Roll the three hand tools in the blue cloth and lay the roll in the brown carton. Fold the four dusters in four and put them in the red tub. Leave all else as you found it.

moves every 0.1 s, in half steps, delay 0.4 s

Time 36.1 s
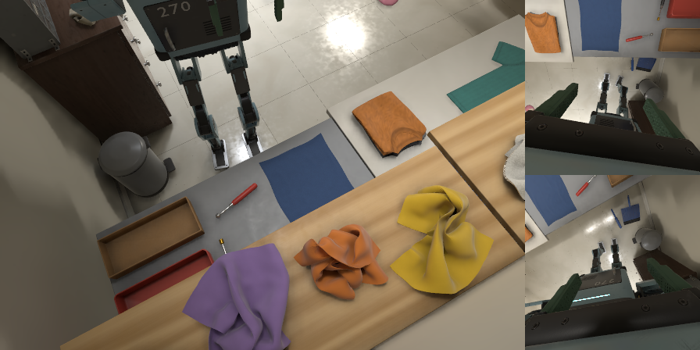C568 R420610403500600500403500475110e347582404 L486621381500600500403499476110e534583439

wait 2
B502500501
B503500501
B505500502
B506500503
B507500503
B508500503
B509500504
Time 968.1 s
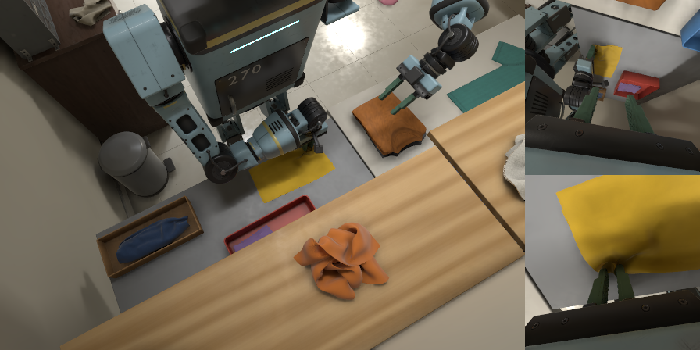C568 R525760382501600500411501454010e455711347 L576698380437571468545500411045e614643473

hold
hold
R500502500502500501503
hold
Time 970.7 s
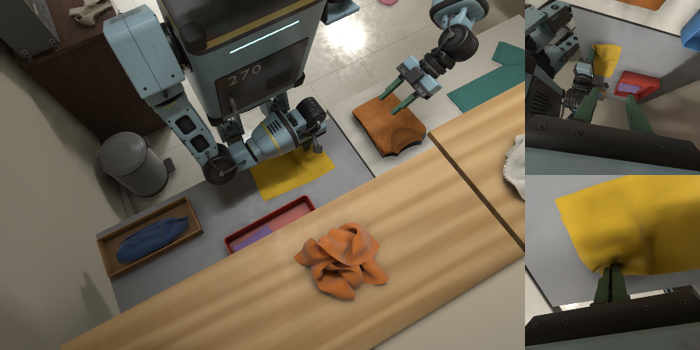C568 R524758381500600500411500454002e455711346 L576698379437571468545500411045e614643473

R496470492502490501500e512480473
R498468490500490500500e516470459
R498470490500490500500e516466459
R498470490500490500500e515466460
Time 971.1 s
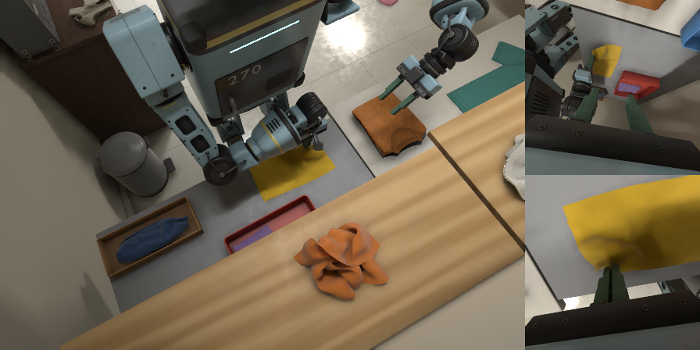C568 R523751379500600500411500454002e456710345 L576698380437571468545500411045e614643473

R496470489500490500500e515464460
R495472488502490501500e514462462
R496472486502490501500e511462465
R498482493e507476480
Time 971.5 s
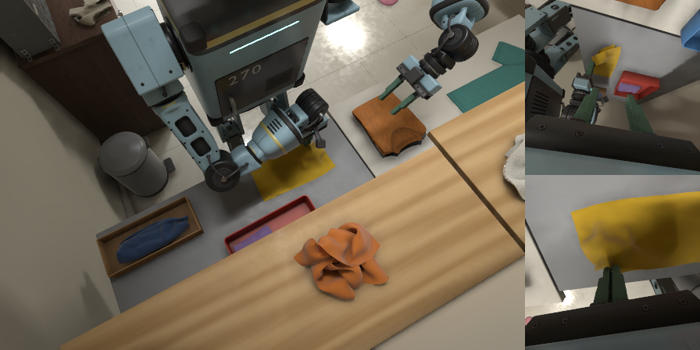C568 R523744377500600500415500447002e458705337 L576698379437571468545500411045e614643473

hold
hold
hold
R495476488500490500500e506468471
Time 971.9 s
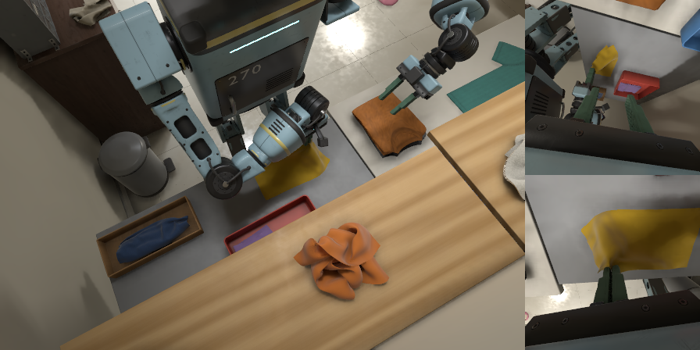C568 R522737375500600500419500441002e461696329 L576698379437571468545500411045e614643473

R488450474500482500500e509434445
R484440469500480500500e507420438
R485442472502478501500e504420446
R485442474502478501500e502426454
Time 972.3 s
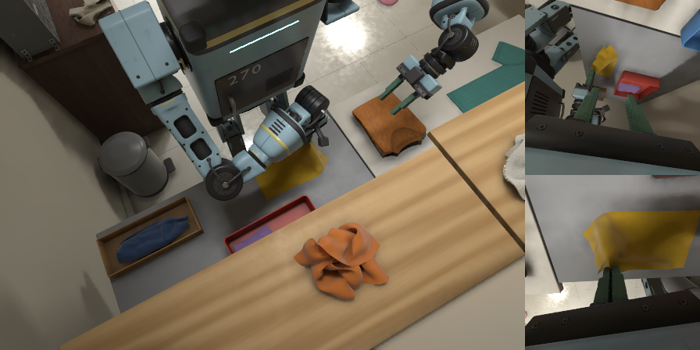C568 R522736375499600500420500440002e461696328 L576698380437571468545500411045e614643473

R486440473500480500500e498424459
R485442474500480500500e493436468
R485442474499478502500
R487442476499478502500e488452477
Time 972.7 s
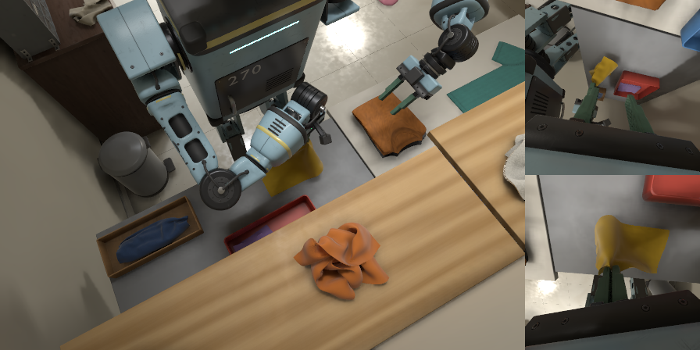C568 R518723368500600500431500427002e463680316 L576698379437571468545500411045e614643473

R487440476500480500500e488434474
R487440476500480500500e485434477
R487440476497478500500
R487440476496476499500e483448486
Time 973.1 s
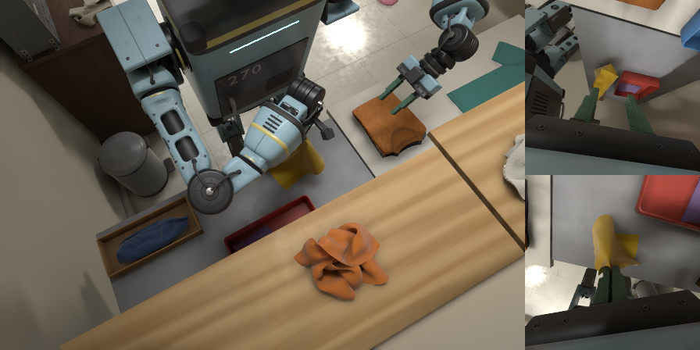C568 R515712363500600500442500419002e461666309 L576698379437571468545500411045e614643473

R487440476494476498500e482430485
R488440477493476496500e479432488
R489440475494476498500e479448490
R489438475494476498500
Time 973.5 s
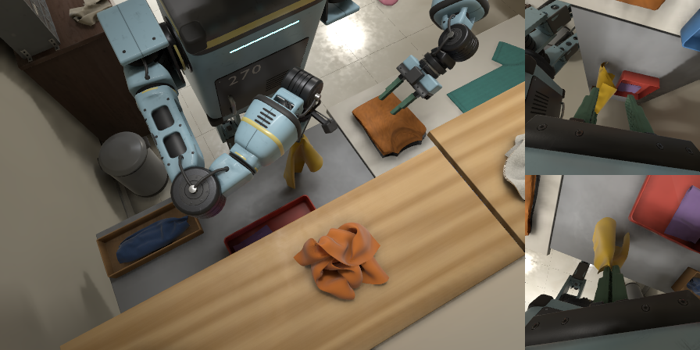C568 R512697357501600498458499409002e458653304 L576698379437571468545500411045e614643473

R488440477494476498500e475448495
R487438478493476496500e470432498
R488438480493476496500e470442498
R490440481494476498500
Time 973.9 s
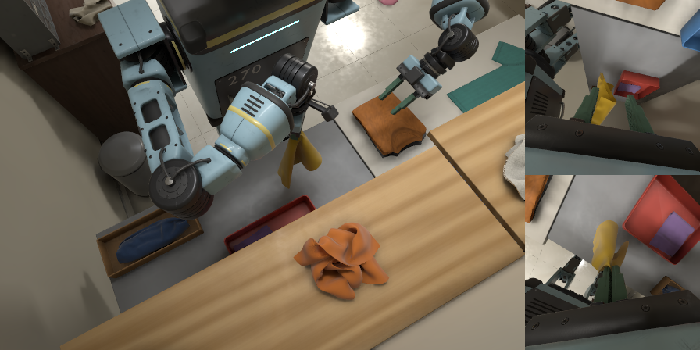C568 R510685352503600494473495404002e453640301 L576698379437571468545500411045e614643473

R490438481494476498500e471454504
R489438483493476499500e465440507
R489438483491478498500e468450507
R489438485493482496500e473466504
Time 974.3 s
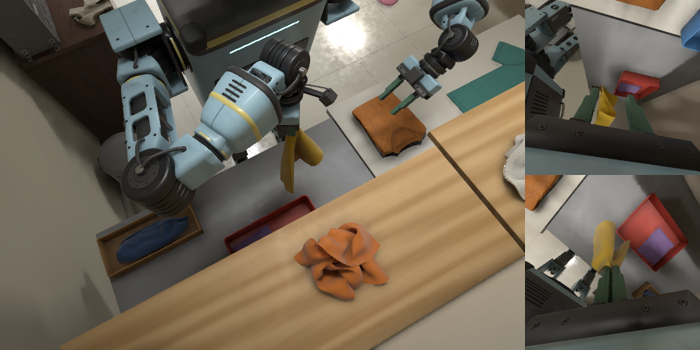C568 R507670347508599490494490401002e447627300 L576698380437571468545500411045e614643473

R489436485491486498500e474454509
R489436485490488499500e470442517
R490436487490490497500e470446520
R489436488490490497500e468446523
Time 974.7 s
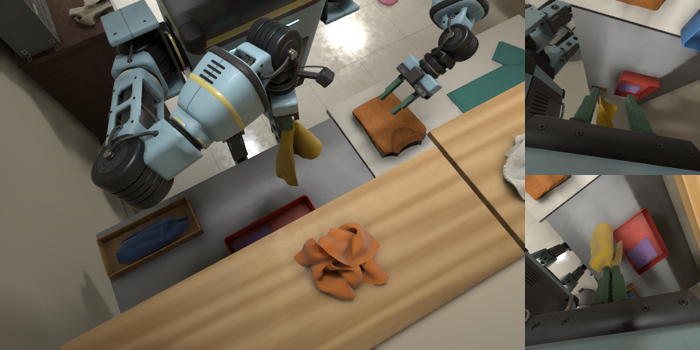C568 R504656343512598486511485402002e440617301 L576698380437571468545500411045e614643472

R489438485490490499500e469452521
R490436487490490499500e470458520
R490436487491488498500e469458524
R490434487490488497500e471460525
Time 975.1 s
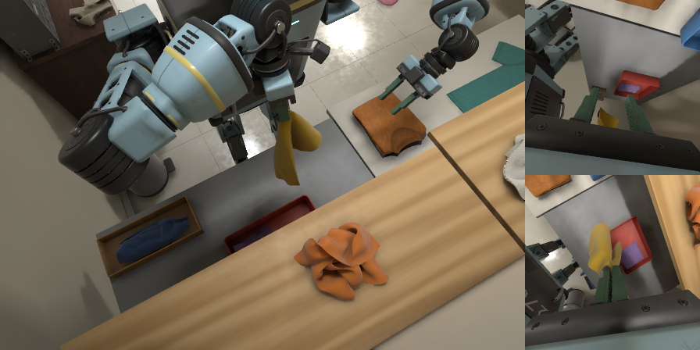C568 R502642340516597480520477405002e434606304 L576698380437571468545500411045e614643473

R491434489488490498500e472462524
R491434489488490498500e473460529 Le501498498
R491436489491488498500e475468526
R492438491491488498500e484482516
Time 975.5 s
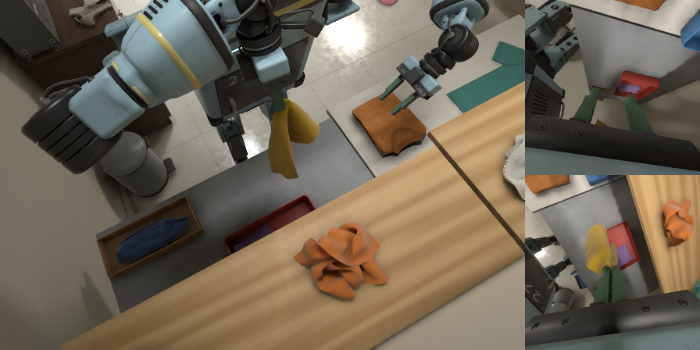C568 R499628337519595475527471408002e427596309 L576698379437571468545500411045e614643473

R491432492490490497500
R491432492488490498500
R494444492490490499500
R498468496
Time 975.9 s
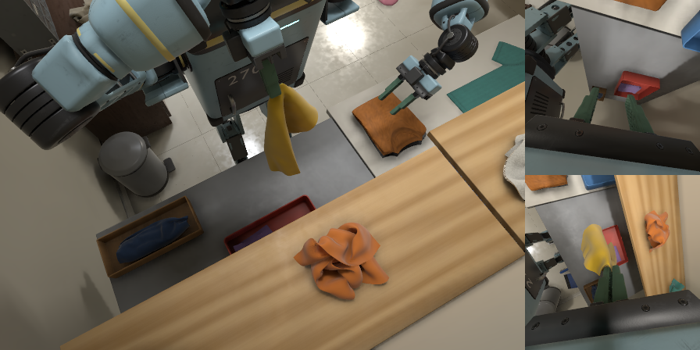C568 R497613335523593470535464414002e421588315 L576698380437571468545500411045e614643472

hold
R500500500
hold
hold
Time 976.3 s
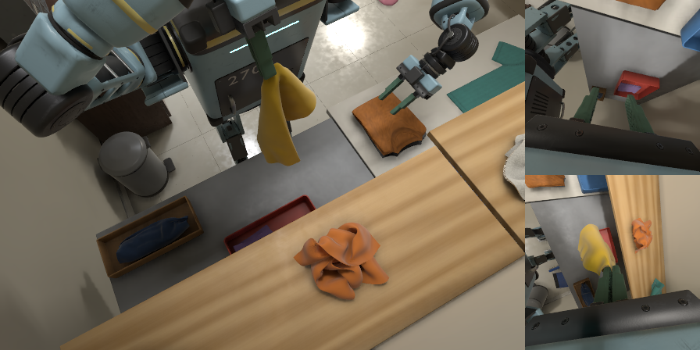C568 R496600333526590465540457419002e420584318 L576698380437571468545500411045e614643473

hold
hold
hold
hold
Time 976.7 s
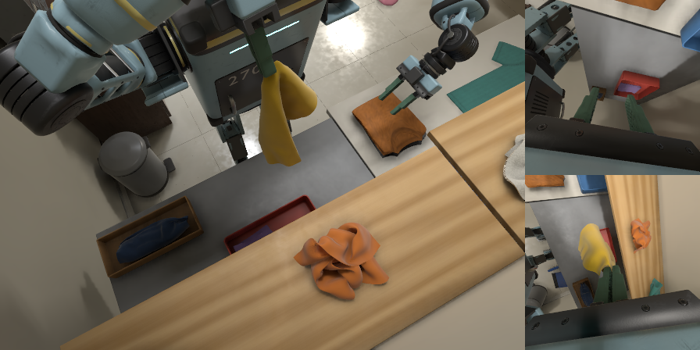C568 R496600333526590465540457419002e421584319 L576698379437571468545500411045e614643473

hold
hold
hold
hold
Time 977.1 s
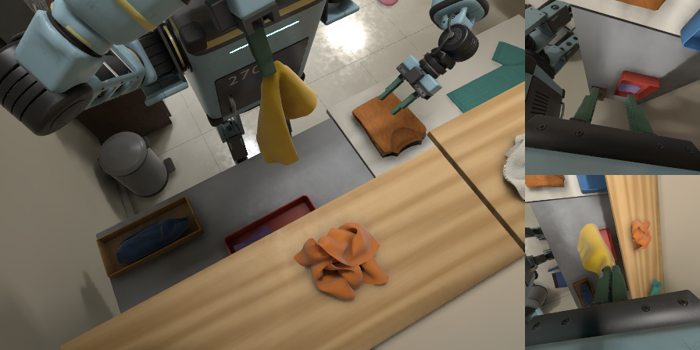C568 R496600333526590465540457419002e420584318 L576698379437571468545500411045e614643473

hold
hold
hold
hold
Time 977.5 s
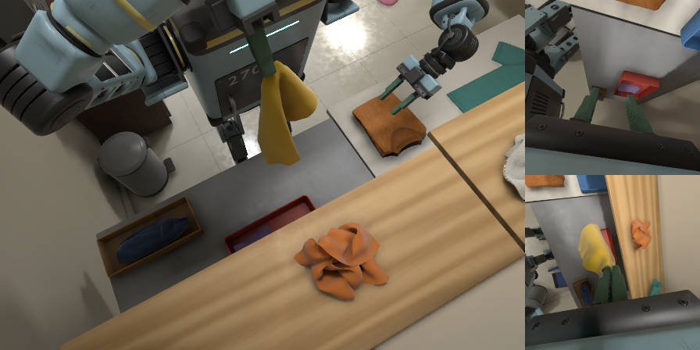C568 R496600333526590465540457419002e420584318 L576698379437571468545500411045e614643473

hold
hold
hold
hold
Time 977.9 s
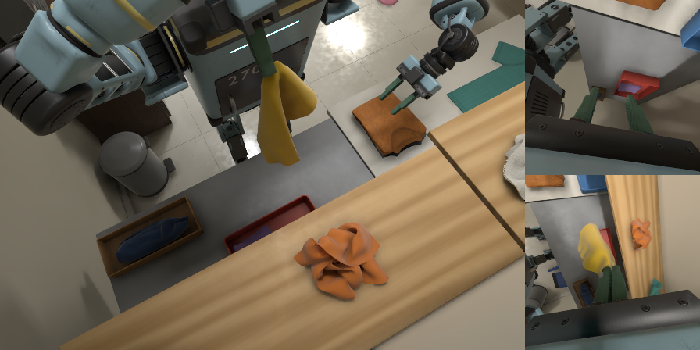C568 R496600333526590465540457419002e420584318 L576698379437571468545500411045e614643473

hold
hold
L498500499502498501500
L491494492507492511500
L482490485513486522500
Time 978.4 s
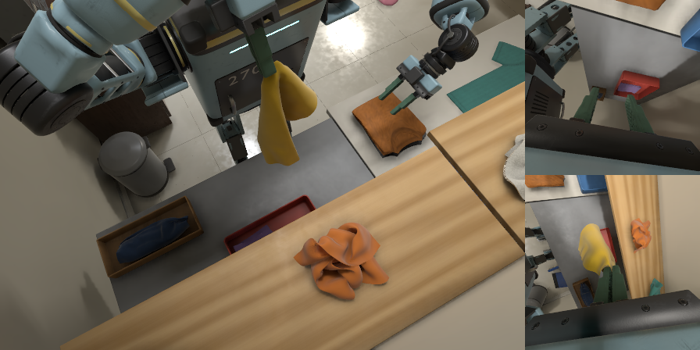C568 R496600333526590465540457419002e420584318 L576698379437571468545500411045e614643473

L480488480517484527500
L480488480517484527500
L478486479517482527500
L477486481517482527500
L479488482515482526500
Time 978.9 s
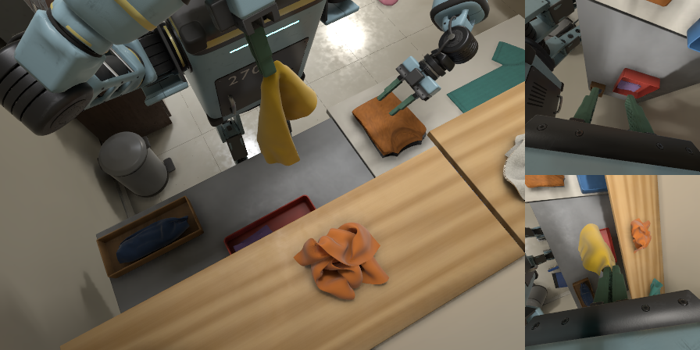C568 R496600333526590465540457419002e420584318 L574697378433567468550509414045e615643471

L479490482515482526500
L477488481515482528500
L479488482515484528500
L479490482517484527500
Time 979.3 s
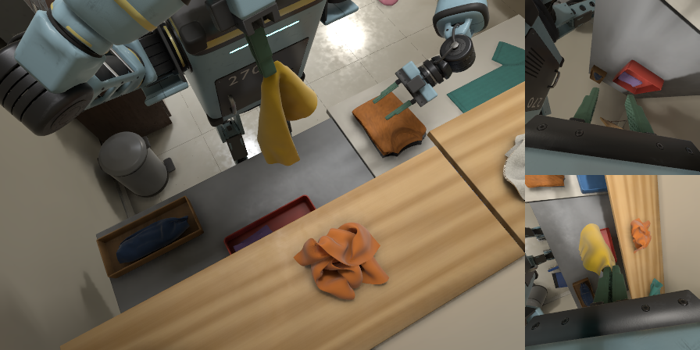C568 R496600333526590465540457419002e420584318 L569694373424556467556530423045e617642466

L477490481515482526500
L477488484517484527500
L476488485518488528500
L477490484519492527500
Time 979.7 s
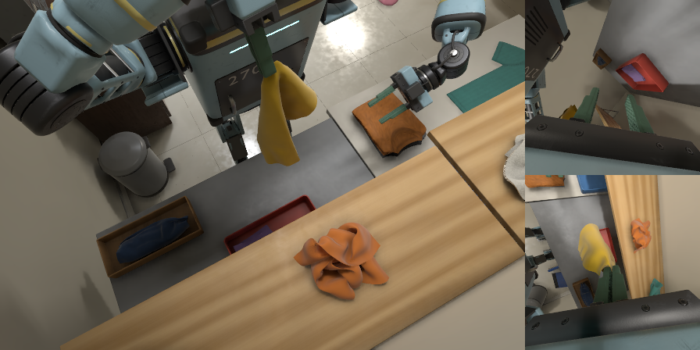C568 R496600333526590465540457419002e420584318 L565692370419546463558549434045e618643463

L477490484521496528500e509498468
L476490485520496530500
L476488485520496530500
L476490485521496528500
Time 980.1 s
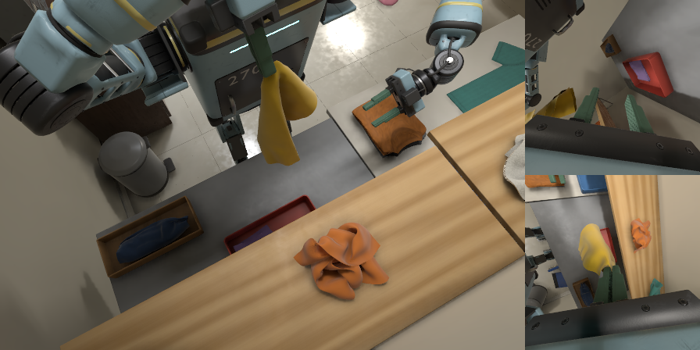C568 R496600333526590465540457419002e420584318 L560689366416534458552568448045e618643459

L476490485521496528500
L476490485520494530500
L476490485518494528500
L478492486518496528500
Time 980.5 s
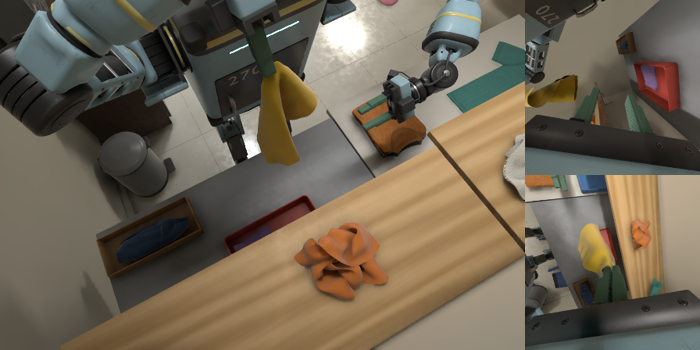C568 R496600333526590465540457419002e421584318 L554687362411519459535586464045e620644452

L478492486520496530500
L476492485521496528500
L475492487521496528500e499512473
L475494487520502530500
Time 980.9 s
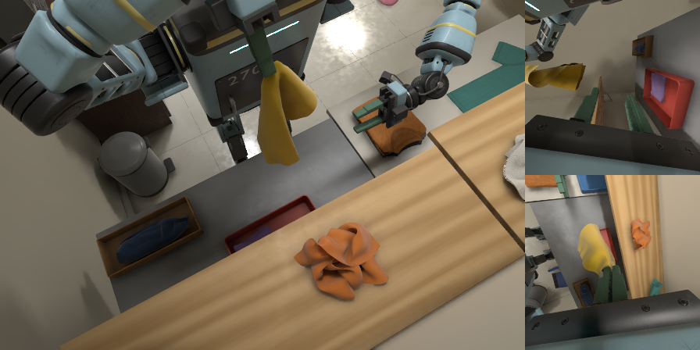C568 R496600333526590465540457419002e421584318 L549685359409507458518596477045e621647447

L473494488520506530500
L475494489521508528500
L474494491519510527500
L474494491518510528500
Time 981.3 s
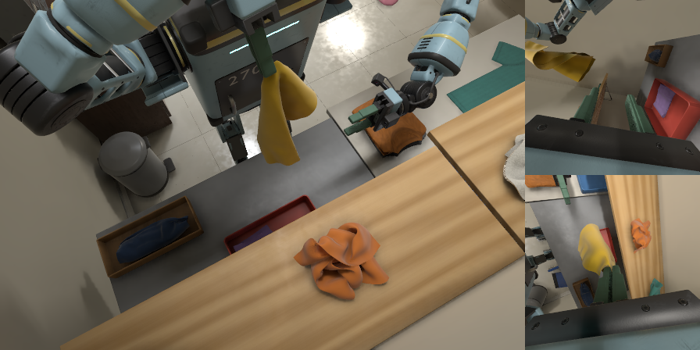C568 R496600333526590465540457419002e421584319 L544683356410494456497600493045e621650441

L474494491518508528500
L474496491518508528500
L474494491520510530500e491520464
L474494491521510528500e490520463
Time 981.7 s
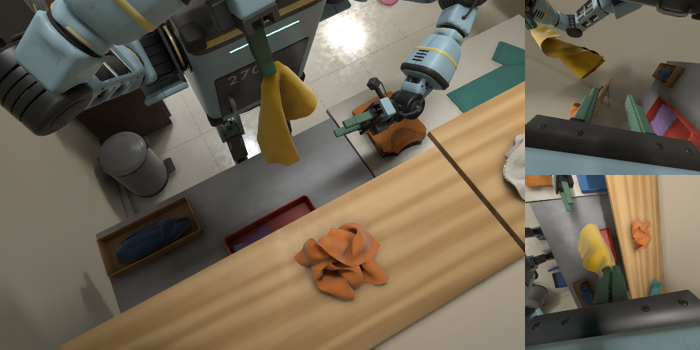C568 R496600333526590465540457419002e420584318 L537681353411480459473596511045e620654433

L474496491519508527500e489524467
L474496491518508528500
L472494490518510528500
L472496492519512527500
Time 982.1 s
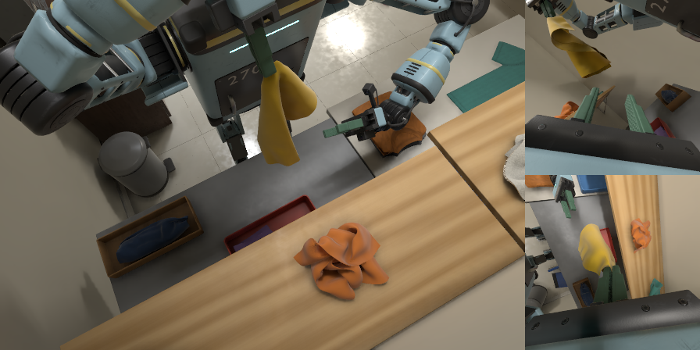C568 R496600333526590465540457419002e420584319 L532680351414466461454585527045e618659425

L472498492518514525500
L472496492515518526500
L471496494514520527500
L471498494512520526500
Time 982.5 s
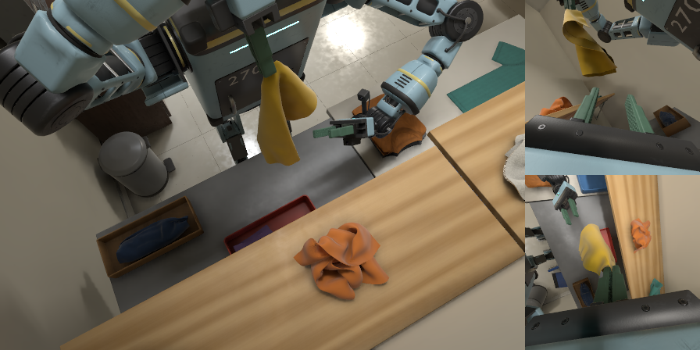C568 R496600333526590465540457419002e421584318 L526679349419455462441570540045e615665418

L471496494513522524500
L471496494513522524500e471520460
L471498494513520524500e468522460
L471498494513520524500e466526466
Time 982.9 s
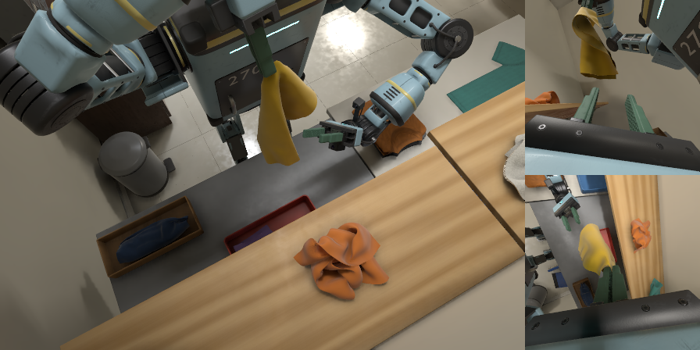C568 R496600333526590465540457419002e421584318 L519678347426443465435549558045e610671410

L473498495515520526500e465528468
L473498495514522527500
L471500494512522526500
L471498494513520524500
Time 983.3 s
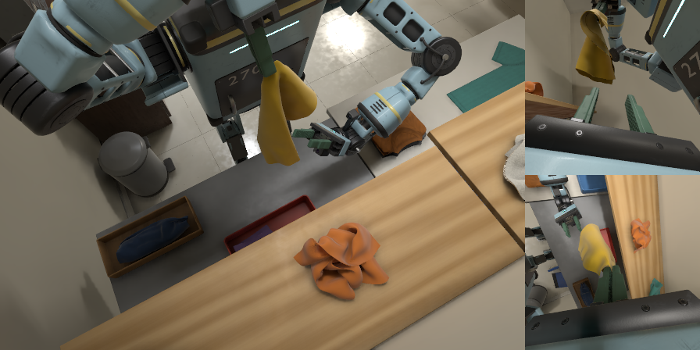C568 R496600333526590465540457419002e421584319 L513678346433432471438530572045e604677401

L473498495512520523500
L483500499508512515500
hold
L500500500
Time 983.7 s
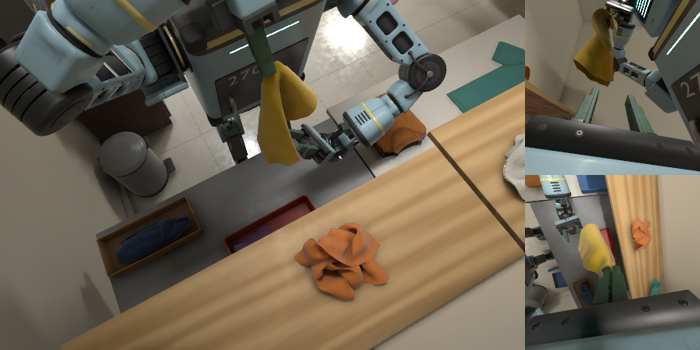C568 R496600333526590465540457419002e421584318 L507677344443422474447511584045e596683395

hold
R501500498500498500500
R501500496497492503500
R502500494495484506500e489496504
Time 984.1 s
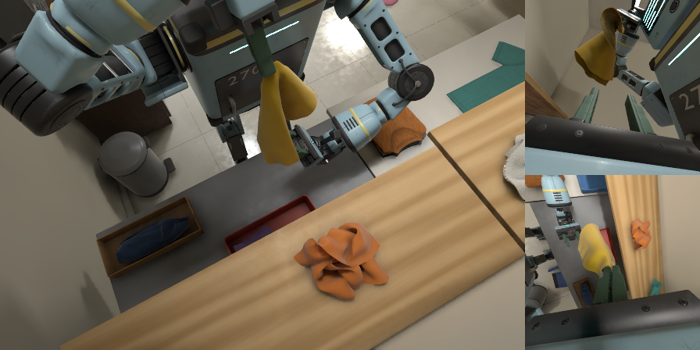C568 R496600333526590465540457419002e421584318 L503677344449418474455499589045e590687392

R502500494495480506500e485490511
R502498494493480505500
R502502494495480506500
R502498494494480508500
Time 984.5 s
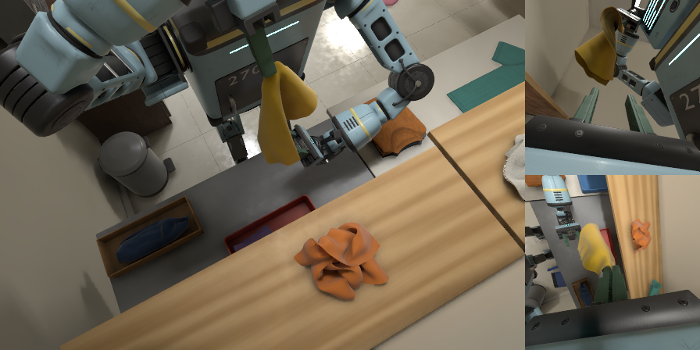C568 R496600333526590465543457421002e421584318 L503677344449418474455500589045e590687392

R504500493494482508500
R504500495495482506500
R504500495495480506500
R502500494494480508500e503500500
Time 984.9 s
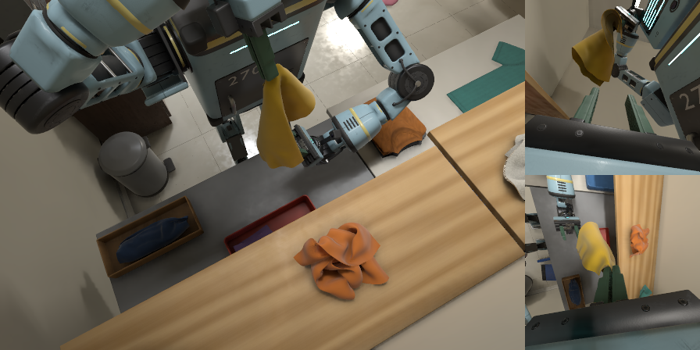C568 R496600332527590465555456429002e419584319 L503677344449418474455499589045e591687392

R504500493494480508500e492496504
R504500495495480506500e489490509
R502500494492482506500
R504500493491482505500
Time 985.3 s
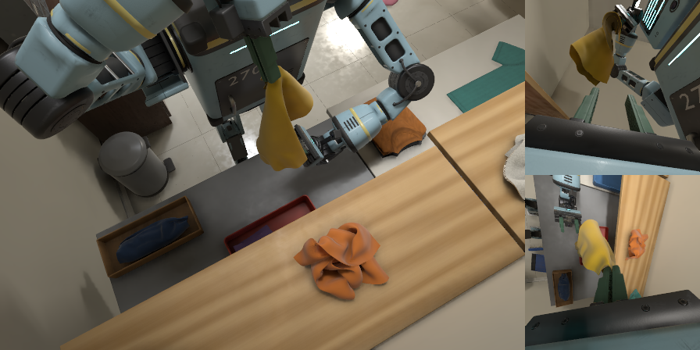C568 R497600331528590466567456440002e420585317 L503677344449418474455500589045e591687392

R504500493491482505500
R506498492488484505500
R505498494486484504500
R507498495486484504500
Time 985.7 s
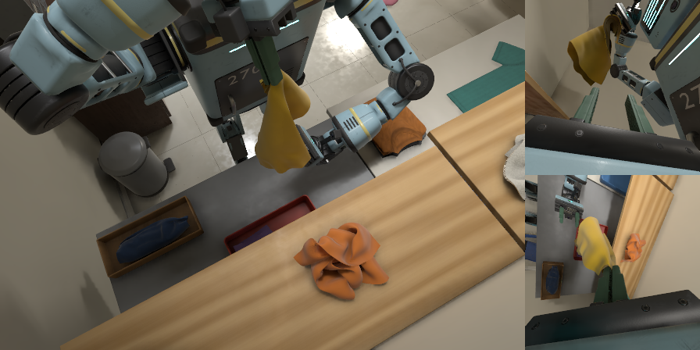C568 R498600329528589465578458454002e419584319 L503677344449418474455500589045e590686392

R507498495488484505500
R509498495488482505500
R509498495487482503500e500498503
R509498495487484503500
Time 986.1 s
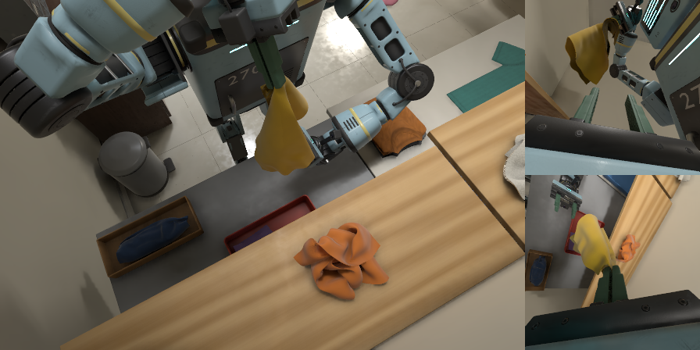C568 R499599327530587461585457469002e420585318 L503677344449418474455500589045e590686392

R507496495488484505500
R507494498488484505500
R505498497493490502500
hold
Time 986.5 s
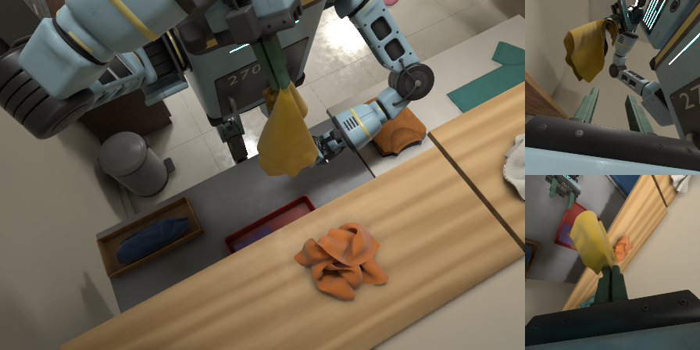C568 R501599326532584457589458484002e420585318 L503677344449418474455500589045e590686392

hold
hold
hold
hold
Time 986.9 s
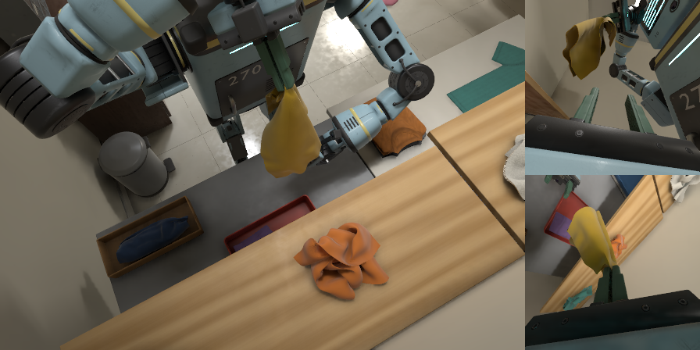C568 R502598325534582454592460497002e421585318 L503677344449418474455500589045e590687392

hold
hold
hold
hold
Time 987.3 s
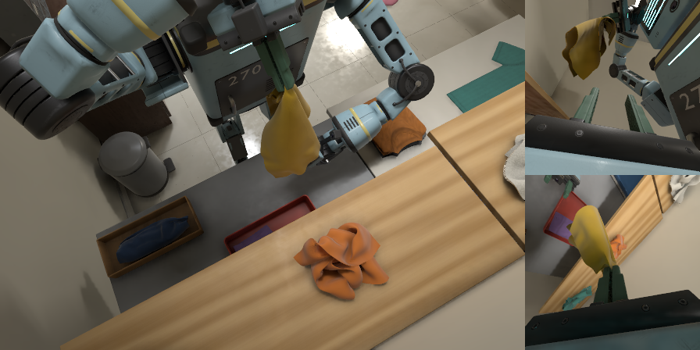C568 R502598325535582454592460497002e421585318 L503677344449418474455500589045e590687392

hold
hold
hold
hold
